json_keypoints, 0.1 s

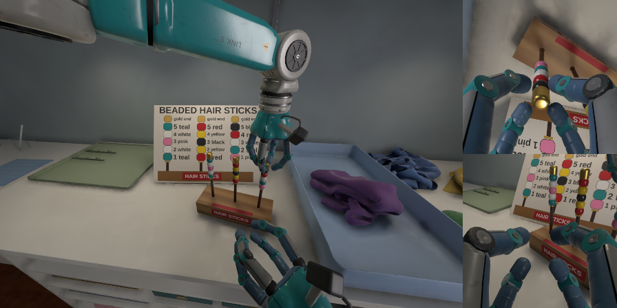R 322 -30 145, 85 52 0, 37 -61 -70, 29, tips 0 -21 123, 22 0 124, 0 21 123, -22 0 124. L 472 -82 197, 0 0 -100, -86 51 0, 25, tips 0 19 123, 19 0 122, 0 -19 123, -19 0 123. Base. Head 0 30. Camera 166 0 399, 87 0 -50, 0 -100 0
{"right": {"points": [219.3, -92.3, 145.5, 312.6, -14.7, 162.4, 330.8, -44.7, 127.8], "thumb": [0.0, -21.3, 122.9], "index": [21.8, 0.0, 123.5], "middle": [0.0, 21.4, 122.8], "ring": [-21.6, 0.0, 123.5]}, "left": {"points": [472.4, -82.9, 316.8, 452.6, -70.8, 196.9, 491.6, -94.1, 196.7], "thumb": [0.0, 19.5, 122.8], "index": [19.3, 0.0, 122.5], "middle": [0.0, -19.4, 122.9], "ring": [-19.4, 0.0, 122.9]}, "base": [0.0, 0.0, 0.000], "head": [0.000, 0.524]}

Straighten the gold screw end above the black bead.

{"right": {"points": [219.4, -92.4, 145.5, 312.6, -14.7, 162.4, 330.9, -44.8, 127.7], "thumb": [0.0, -21.0, 122.5], "index": [21.7, 0.0, 123.5], "middle": [0.0, 21.7, 122.9], "ring": [-21.5, 0.0, 123.5]}, "left": {"points": [472.5, -82.8, 317.0, 456.3, -72.7, 197.1, 488.3, -91.9, 197.0], "thumb": [0.0, 16.0, 122.8], "index": [16.3, 0.0, 122.5], "middle": [0.0, -15.4, 122.9], "ring": [-15.4, 0.0, 122.9]}, "base": [0.1, 0.0, 0.000]}
